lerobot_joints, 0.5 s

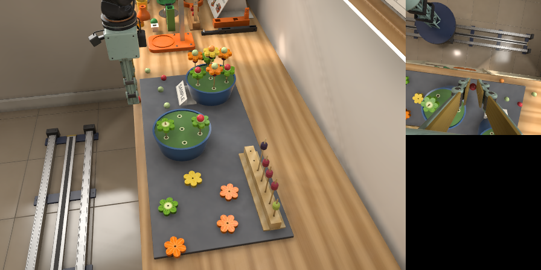R joints -50 37 114 0 29 50, 473 533 949, 1 1 -100, 0 100 1, 21. Torso joints 153. Camera 534 -356 1648, 12 69 -71, 99 -17 1
{"j1.pos": -50.3, "j2.pos": 36.5, "j3.pos": 114.5, "j4.pos": 0.0, "j5.pos": 28.6, "j6.pos": 50.3, "grip.pos": 12, "t1.pos": 153.5}

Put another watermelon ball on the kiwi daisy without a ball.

{"j1.pos": -40.8, "j2.pos": 32.8, "j3.pos": 117.1, "j4.pos": 0.0, "j5.pos": 30.3, "j6.pos": 40.8, "grip.pos": 11, "t1.pos": 153.3}
